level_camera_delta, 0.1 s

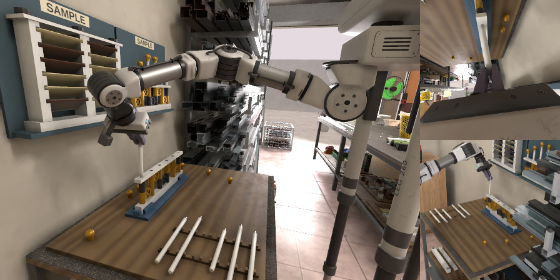R -218 169 653, 8 71 70, -99 0 10, 11. Base. Camera 447, 1 24 97, 100 -4 0

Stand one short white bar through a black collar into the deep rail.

R500513500500500500489 B500500500
